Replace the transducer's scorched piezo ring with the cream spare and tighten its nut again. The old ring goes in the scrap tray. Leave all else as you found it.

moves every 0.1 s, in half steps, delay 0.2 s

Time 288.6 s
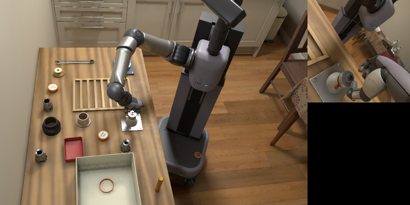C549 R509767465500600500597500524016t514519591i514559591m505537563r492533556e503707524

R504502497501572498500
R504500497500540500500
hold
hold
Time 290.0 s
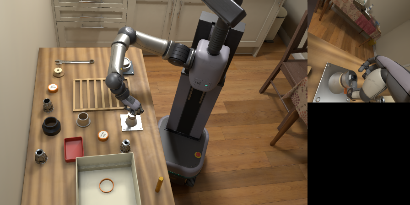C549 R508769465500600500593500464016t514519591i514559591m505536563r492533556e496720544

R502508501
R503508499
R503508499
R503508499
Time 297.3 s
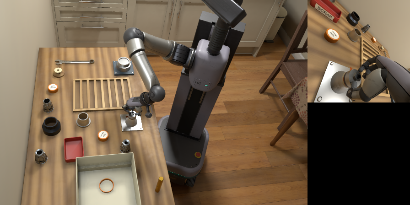C549 R508772467501600501410500544016t514519591i514559592m505537562r492534555e503707525

R505498498499644502500e532494449
R505498498499644502500
R506498497499644502500
R506498497500642500500
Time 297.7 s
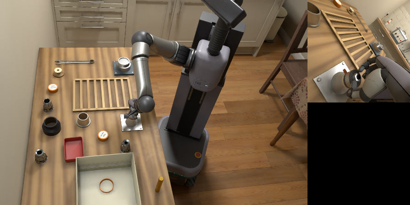C549 R508772467500600500475500597016t514519591i514559592m505537562r492534555e512701513

R504498497500642500500
R503498499500642500500e461522547
R503498499500644500500e443540576
R501498498500644500500e430560603
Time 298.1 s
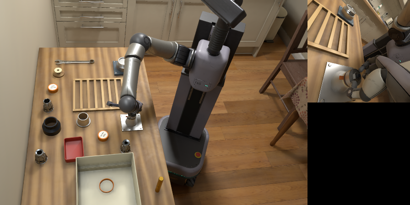C549 R509772466499600500556501583016t514519591i514559592m505537562r492534555e510704512

R500498500501644498500e435568620
R500498500501642498500
R501498498500638500500e464568629
R504498497498630499500e473586622
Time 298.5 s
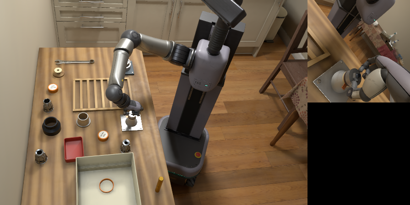C549 R508772466499600500599501513016t514519591i514559592m505537562r492534555e500712527

R504496497498604499500e482588597
R502496496499574497500
R501498498499542497500
hold
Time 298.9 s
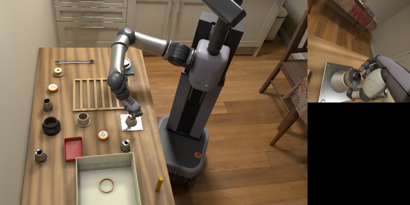C549 R508772466499600500584501445016t514519591i514559592m505537562r492534555e495724548

R503500499500506500500
hold
hold
R502498501
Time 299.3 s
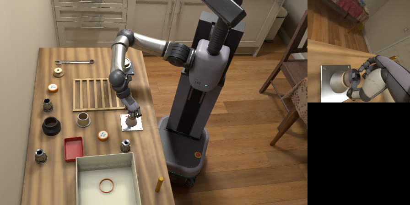C549 R508772465500600500576500435016t514519591i514559592m505537562r492534555e494729552

Rt501505500i501495500
hold
Ri501495500
Rt500502500i500495500
Rt500502500i500495500
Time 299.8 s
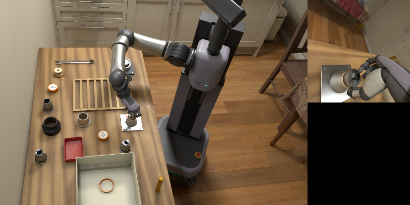C549 R508772465500600500576500435011t514523591i515556592m505537562r492534555e494729552

Rt499497500i500495500
Rt500499499i501499499
Rt500503498i501497498m500500499r500500499
Rt501506497i501495496m500500497r500500497
Ri501494497
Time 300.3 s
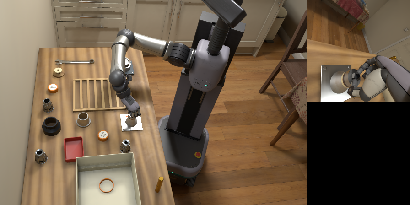C549 R508772465500600500576500435008t514523591i515551592m505537562r492534555e494729552

R503498499500492500500t500505498i501493497m500500497r500500498
R503498499500478500500m500500497r500500498
R504498500500450500500r500500498
R504500502500416500500t500505498m500500497r500500498
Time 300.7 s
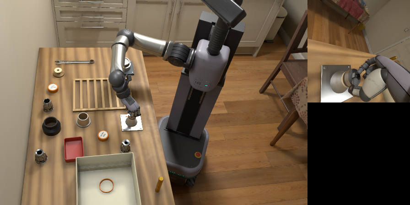C549 R508772465500600500577500437006t515525590i515551591m505537559r492534552e494729551

R504500502500388500500r500500498e509450403
R504500502500370500500
R504500502500360500500m500500498r500501498
R504500502501356498500
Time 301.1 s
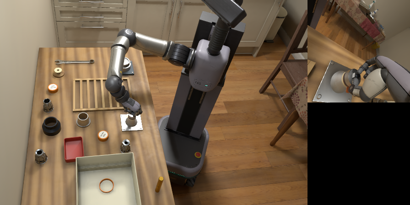C549 R508772465499600501598501481006t514525590i515551592m505537555r492534550e495721541

R503498504501356498500
R503498504501356498500m500501499r500501499
R503498504501356498500
R501500503500356500500e538460450
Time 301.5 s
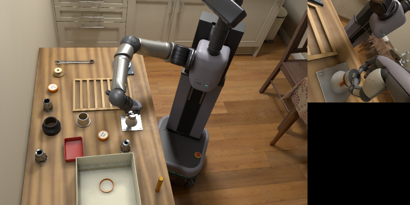C549 R509772466499600500580501561006t514525590i515551592m505537554r492535548e500716523

R501498503500356500500e542444468
R498498504502356501500
R498498504503356499500
R496498503503358499500
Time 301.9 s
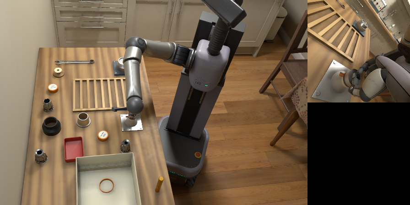C549 R509772466499600499507501600006t514525590i515551592m505538553r492536547e506710513

R497498501501358498500
R497498501500356500500
R498498499500356500500
R496498498500356500500
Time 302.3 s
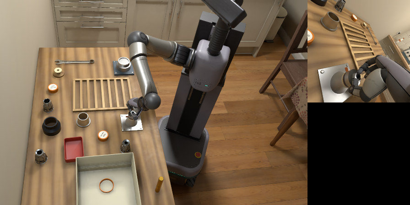C549 R508772467500600500430500571006t514525590i515551592m505538553r492536547e507705517

R496498498500356500500
R499500497500356500500
R502500496500356500500e449632627
R503500495500356500500
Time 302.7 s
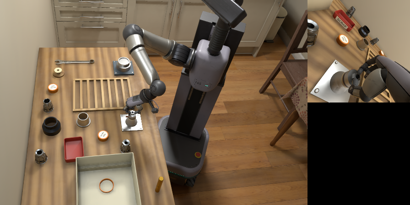C549 R508772467500600501400500494007t515524591i515550591m505538553r492536547e501708532

R500498496498360499500
R502498496497364501500
R502498496497382501500e507604558
R502498496496410503500
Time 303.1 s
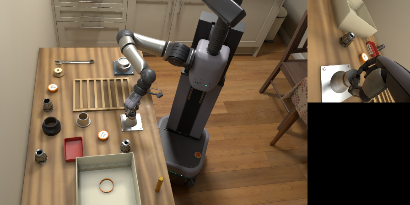C549 R508772466501600501438502422007t515525590i515550592m505538553r492536547e494730553

R501498498499444502500
R501498498499472502500
hold
hold
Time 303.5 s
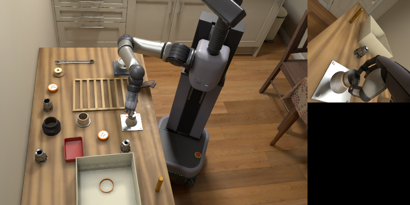C549 R508772466500600500483500401007t515525590i515550592m505538553r492536547e496744560

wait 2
R503500499500502500500t500503499i501497499
R503500499500508500500t499500500i500499500
R503500499500518500500t500498500i500502500
R503500499502532501500t500497500i499503500
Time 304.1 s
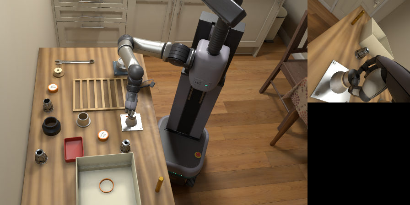C549 R508772466500600500485500401007t515525590i515550592m505538553r492536547e496744560

R502500501502562501500t500495501i499504500
R502498501502594501500t500495501i499507500m500499502r500499502
R501498503500622500500t500498500m500500505r500499504
R502498501499636502500m500500505r500498505
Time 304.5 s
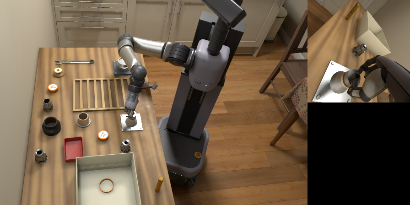C549 R508772466500600501467501405012t514521591i515554592m505538553r492536547e495742559

R502498501497642501500m500500505r500499505
R502498501498644504500m500499504r500499504
R504498500498644504500m500499503
R507498499499644502500m500500502e554406379
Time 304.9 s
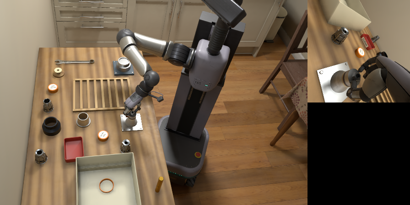C549 R508772467501600501412501453016t514519591i514559592m505537559r492534553e495724546

R507498499499644502500e571406390
R504496500501644503500e575418404
R504496500500644504500e567444418
R505496498499644502500
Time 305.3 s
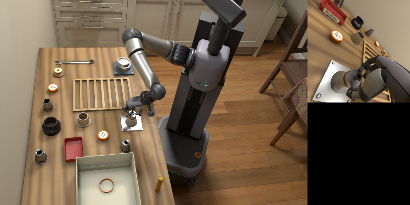C549 R508772467501600501406501535016t514519591i514559592m505537562r492534555e503707525

R505496498499644502500
R505498498500644500500
R505498498500644500500
R505498498500642500500
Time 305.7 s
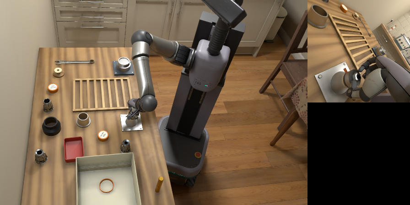C549 R508772466500600500465500594016t514519591i514559592m505537562r492534555e511701513

R504498497500642500500
R504498497500644500500
R501498498500644500500e451532574
R501498498500644500500e438554598
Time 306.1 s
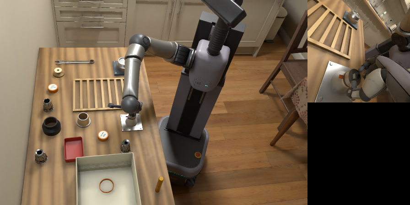C549 R509772466500600500547501588016t514519591i514559592m505537562r492534555e509705513

R500496500501644498500e441560618
R500496500501642498500e454560627
R501496498501638498500e465566627
R503498499501630498500e473588622
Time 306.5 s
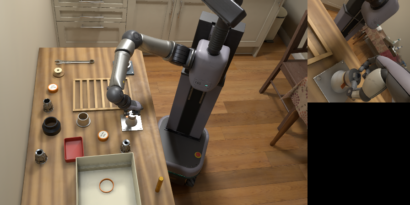C549 R508772466499600500597501523016t514519591i514559592m505537562r492534555e500712528

R504498497499604497500
R504496497498574499500e490578565
R504496497498542499500
R501498498
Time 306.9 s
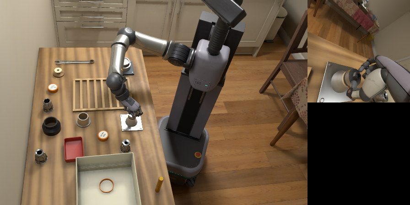C549 R508772466499600501586501449016t514519591i514559592m505537562r492534555e495724548

hold
hold
hold
hold
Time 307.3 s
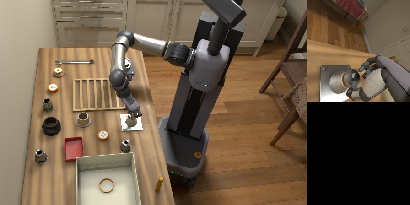C549 R508772465500600500576500434016t514519591i514559592m505537562r492534555e494731552

hold
R502500501
hold
hold
R502498501
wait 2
Rt500505500i500495500
hold
Ri501495500
Ri501495500
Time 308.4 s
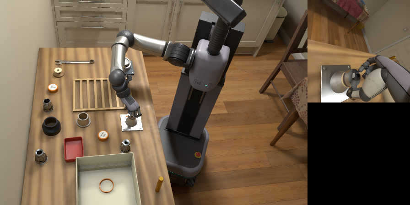C549 R508772466500600500576500435014t514520591i514558592m505537562r492534555e494731552

Rt500502500i501495500
Ri500495500
Rt500499499i500499499
Rt500501498i500497497
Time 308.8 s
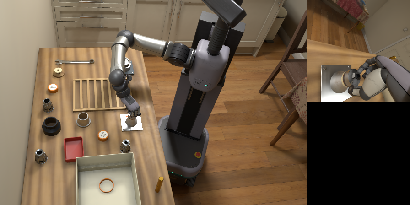C549 R508772465500600500576500435007t514525591i515552593m505537562r492534555e494731552

Rt500504498i501495497m500500497r500500498
Rt500506498i501494497
R502498501500492500500r500500497
R502498501500478500500t501505498i501493497m500500497
R502498501502450501500r500500498
R504498502502416501500m500500497r500500498
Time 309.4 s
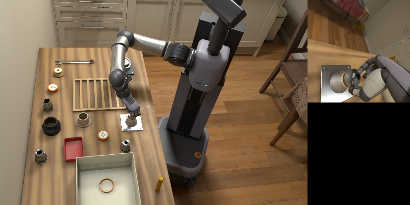C549 R508772465500600500577500436006t514525590i515551591m505537559r492534552e494731552

R504498502502388501500t500505498r500500498
R504500502501368498500m500500498r500500498
R504500502499360497500
R505500503499356497500m500500498r500501498
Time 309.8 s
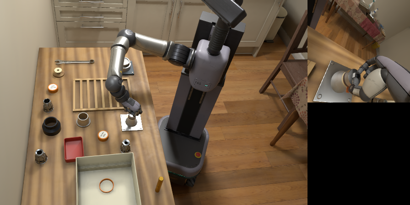C549 R508772466499600501598502480006t515526590i515552592m505537556r492534550e495722542

R504498505501354498500
R503498504501354498500
R503498504501356498500
R503498504501356498500m500501499r500501499e541454449
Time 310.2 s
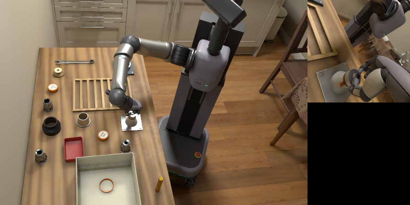C549 R509772466499600500580501560006t514526590i515551592m505537554r492534548e499716523

R501498503500356500500e542444468
R500498504502356501500
R498498504502358501500
R498498504503358499500
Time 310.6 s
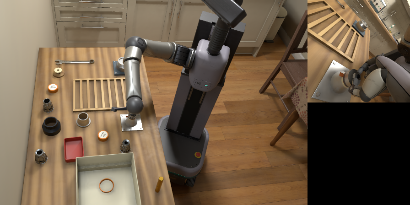C549 R509772466500600500507500600006t514525590i515551592m505538553r492535547e506710513

R497498501501358498500
R497498501501356498500
R497498501500356500500
R498498499500356500500
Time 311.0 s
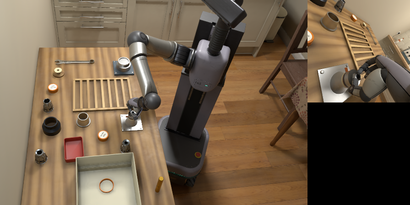C549 R508772467500600500430500571007t514525590i515550592m505538553r492535547e507705517

R498500499500356500500
R499500497501356498500
R502500496499356497500e450628630
R502500496499356497500
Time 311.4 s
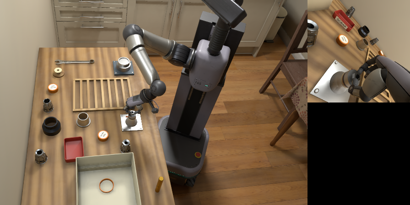C549 R508771467500600501400500494007t515525591i515550591m505538553r492535547e501707532

R502498496498358499500
R502498496497364501500
R502498496497382501500e506608556
R502498496497410501500
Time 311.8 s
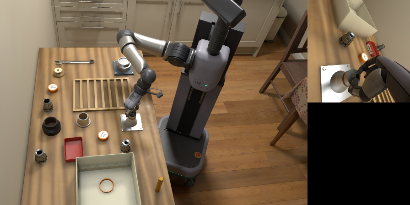C549 R507771466501600502438502422007t515525590i515550592m505538553r492535547e494730553

R501498498497444501500
R501498498497472501500
hold
hold
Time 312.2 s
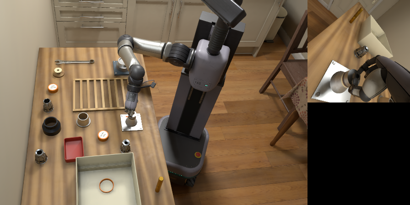C549 R508771466500600500483500401007t515525590i515550592m505538553r492535547e495744560

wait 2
R503500499502502501500t500503499i501496499
R503500499502508501500t499500500i500499500
R502500501500518500500t500498500i500502500
R502500501500532500500t500497501i500503500
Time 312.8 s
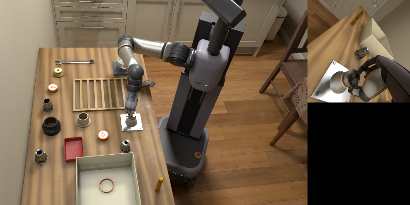C549 R508771466500600500485500401007t515525590i515550592m505538553r492535547e496745560

R502500501500562500500t500496500i500504499
R502500501502594501500t500495500i499507499m500499502r500499502
R502498501500620500500t500497500i499506500m500499506r500499504
R502496501499636502500m500498506r500499505
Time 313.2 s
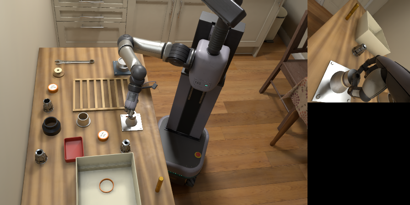C549 R507772466500600501467501405011t515522591i515554592m505538553r492535547e495743559

R502496501499642502500m500500506r500499505e511376388
R502498501498644504500m500500504r500499504
R504498500498644504500r500500503
R507498499498644504500e553408381
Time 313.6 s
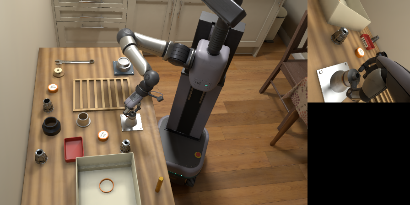C549 R507772467501600502412501453016t515519591i514559592m505536559r492534552e495724546

R507498499499644502500m500500501e571404390
R506496501501644503500e576414405
R504494500500644504500e570440417
R505496498499644502500e550470434
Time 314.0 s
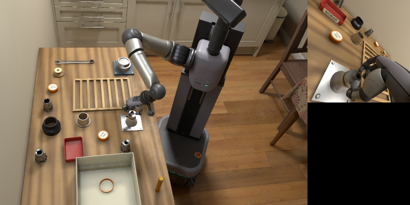C549 R508772467501600501406501535016t515519591i514559592m505536562r492534555e503708525

R505498498499644502500
R506498497499644502500
R505498498500642500500
R505498498500642500500
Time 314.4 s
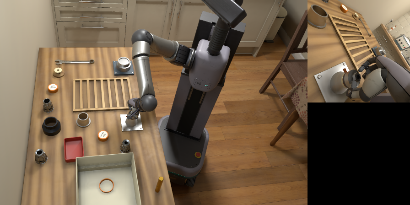C549 R508772467500600500465500594016t515519591i514559592m505536562r492534555e512700513

R504498497500642500500e470526527
R504498497500642500500
R501498498500644500500e449534573
R501498498500644500500e438552598
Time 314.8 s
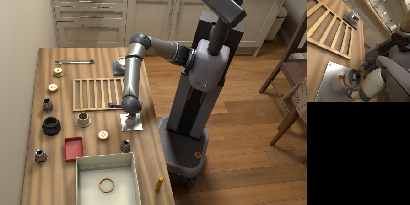C549 R509772466500600500547500588016t515519591i514559592m505536562r492534555e510704513

R500496500501644498500e441558618
R500496500501642498500e450564625
R501496498501638498500e463572628
R504498497500630500500e472586619
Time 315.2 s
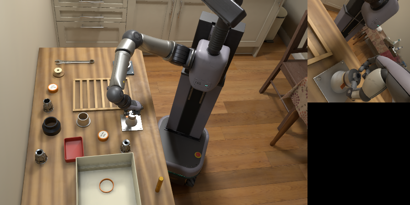C549 R508772466499600500597501523016t515519591i514559592m505536562r492534555e500711527

R504498497498604499500
R504496497498574499500e490574565
R503498499499542497500
hold
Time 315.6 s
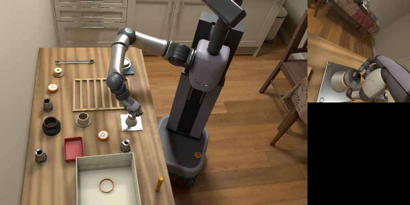C549 R508772466499600501587501450016t515519591i514559592m505536562r492534555e495724547

R500500500
hold
hold
hold
